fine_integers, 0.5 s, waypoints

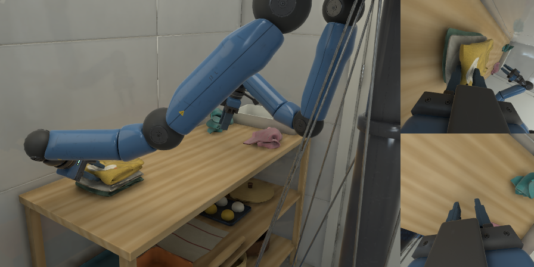R 499 -278 102, 29 5 -95, 62 -77 16, 35. L 594 280 66, 7 -79 -61, 6 -61 79, 30. Base. Camera -242 949 526, 54 -78 -31, -82 -58 2
49864,-27790,10230,28624,10507,4557,3526,59379,28044,6647,22254,1060,480,2963,0,0,0

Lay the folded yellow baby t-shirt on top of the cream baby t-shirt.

49871,-27775,10240,28623,10506,4556,3526,59052,31840,7960,22605,1049,526,3476,-1,2,-1
